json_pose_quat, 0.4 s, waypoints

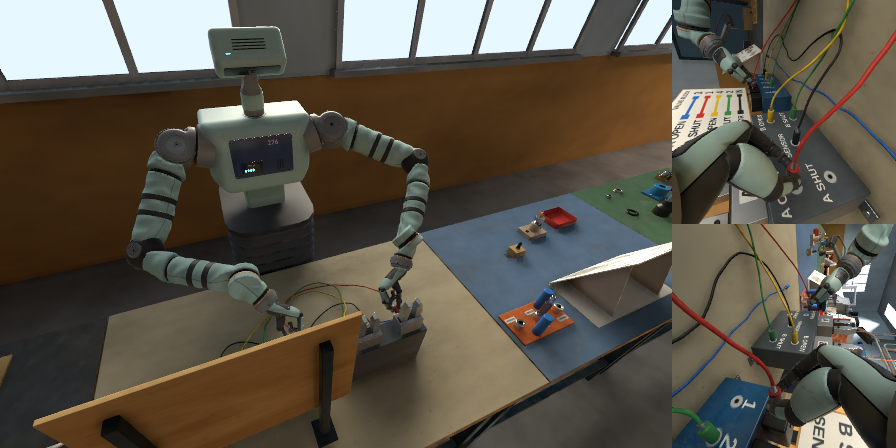R 545 -47 123, 66 -7 -75, 13 99 3, 3, tips 12 28 104, 13 49 105, 6 38 53. L 543 256 115, 67 6 -74, -12 99 -3, 2, tips 13 -29 104, 13 -50 104, 6 -38 53. Base. Camera 957 -119 863, -71 30 -64, 37 93 3
{"right": {"position": [0.545, -0.047, 0.123], "rotation": [0.352, 0.068, 0.934, -0.011], "gripper": 0.003, "thumb": [0.012, 0.028, 0.104], "index": [0.013, 0.049, 0.105], "middle": [0.006, 0.038, 0.053]}, "left": {"position": [0.543, 0.256, 0.115], "rotation": [0.360, -0.063, 0.931, 0.007], "gripper": 0.002, "thumb": [0.013, -0.029, 0.104], "index": [0.013, -0.050, 0.104], "middle": [0.006, -0.038, 0.053]}, "base": [0.000, 0.000, 0.000]}

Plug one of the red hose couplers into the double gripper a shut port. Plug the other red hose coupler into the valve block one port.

{"right": {"position": [0.549, -0.049, 0.060], "rotation": [0.351, 0.007, 0.936, 0.017], "gripper": 0.000, "thumb": [0.015, 0.043, 0.098], "index": [0.016, 0.034, 0.099]}, "left": {"position": [0.547, 0.257, 0.055], "rotation": [0.362, -0.004, 0.932, -0.016], "gripper": 0.000, "thumb": [0.014, -0.042, 0.099], "index": [0.015, -0.037, 0.099]}}
